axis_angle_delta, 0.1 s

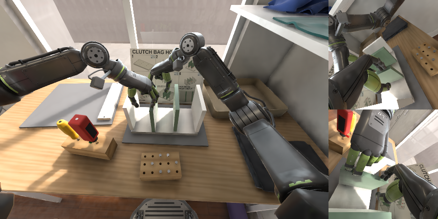R 538 22 192, 2 4 -100, 32 95 4, 44, tips 15 17 124, 23 76 125, 6 76 125, -9 41 66, -21 39 60. L 436 78 191, 1 -4 -100, -11 99 -4, 45, tips 15 -16 125, 23 -75 125, 7 -78 125, -10 -40 66, -21 -39 59. Base. Head 0 47. Camera 95 1 525, 68 0 -73, 0 -100 0

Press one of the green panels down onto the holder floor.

right position: -0.2 -0.2 -2.6; rotation: -0.86 0.51 0.07 3.0; gripper: 4.8; thumb: 0.0 0.0 0.0; index: 0.1 0.3 0.1; middle: 0.1 0.4 0.2; ring: 0.0 0.0 0.0; little: 0.0 0.0 0.0
left position: -0.2 0.2 -2.4; rotation: 0.95 0.28 -0.15 2.7; gripper: 5.1; thumb: 0.0 0.0 0.0; index: 0.1 -0.8 0.2; middle: 0.0 -0.3 0.1; ring: 0.0 0.0 0.0; little: 0.0 0.0 -0.1
base: 0.0 0.0 0.0
head: -0.1 -0.1
